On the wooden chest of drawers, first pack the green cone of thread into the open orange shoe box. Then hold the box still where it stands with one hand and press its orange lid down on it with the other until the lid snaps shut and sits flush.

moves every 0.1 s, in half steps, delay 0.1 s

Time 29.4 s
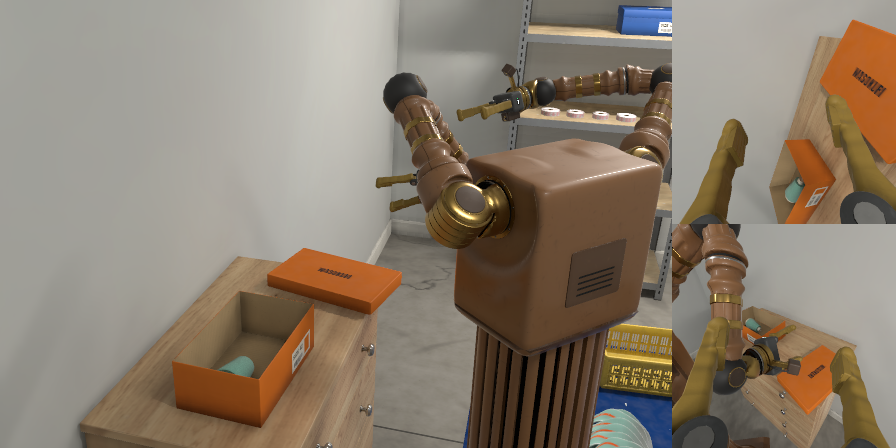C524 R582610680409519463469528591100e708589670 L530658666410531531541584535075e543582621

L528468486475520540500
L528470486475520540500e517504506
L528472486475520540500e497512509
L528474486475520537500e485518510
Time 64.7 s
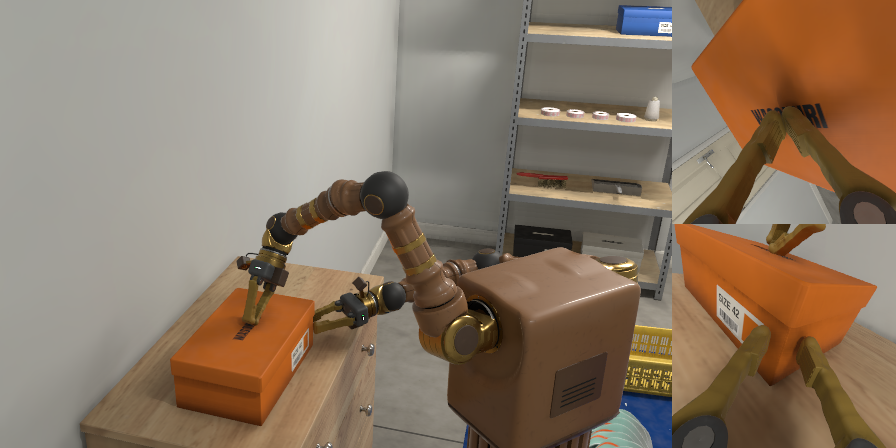C524 R486717608411509456456500590034e605708662 L452700581469578446538563568000e527621567

R604478546500500500540 L469508475
R601474543500500500538 L454508466
R585476536 L449508461
R567480526 L447506459
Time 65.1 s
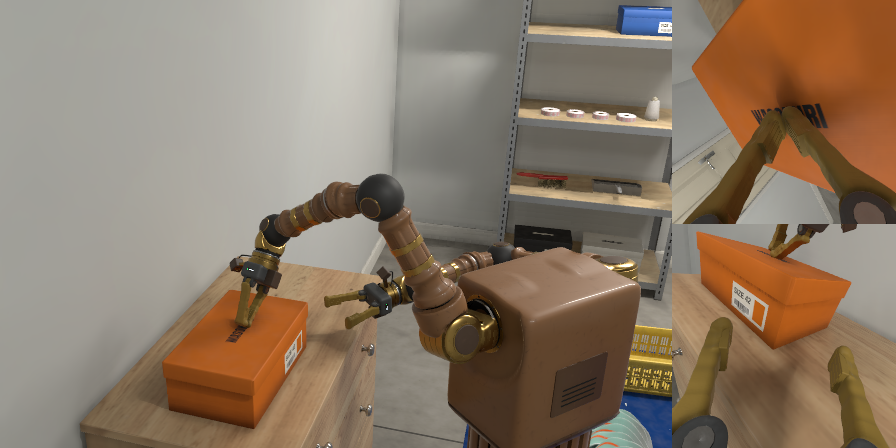C524 R501713616410508457456500590099e616708674 L447700578469578446538562568000e524622566

R544488515 L445506459
R525494505 L445506459
L450506462
L454506464
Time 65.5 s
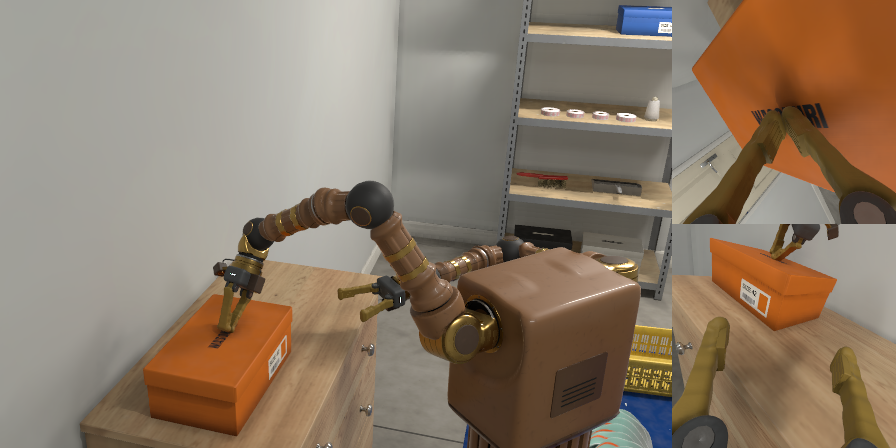C524 R507711619410509456456500590100e624706680 L438700572469578446538562568000e519624563

L460506469
L467506473
L477506480
hold
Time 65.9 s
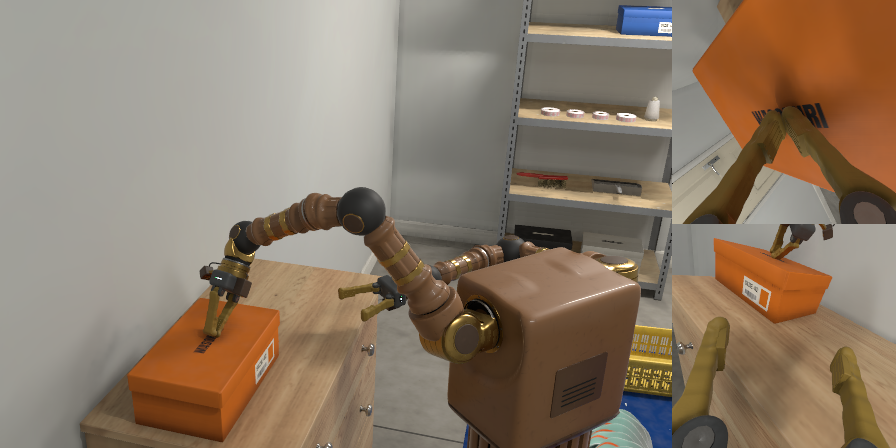C524 R508711619410509456456500590100e624706680 L432700568469578446538562568000e515627561

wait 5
R501504496
hold
hold
R501504496
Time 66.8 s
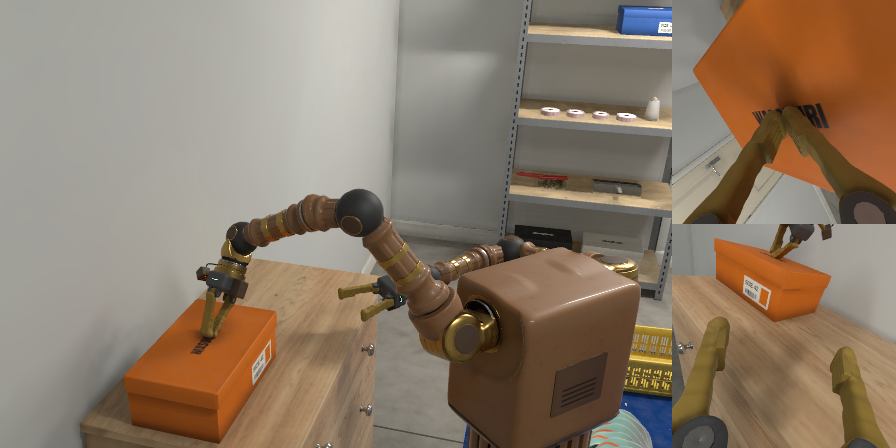C524 R507711619410508456456500590100e624706680 L431700568469578446538562568000e514628561

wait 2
L503486494
L503460497500500500540
L507424504500500500540
L517394517500500500540e499504533
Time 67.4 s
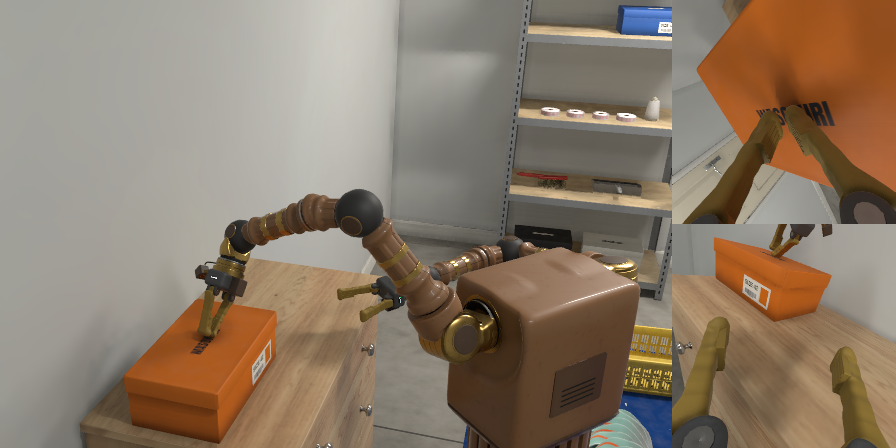C524 R507711619411509456456500590100e624706680 L430698567469578446538562568013e514627560

L524382527500500500540
L524382532500500500540
L524394532500500500540
L523408528
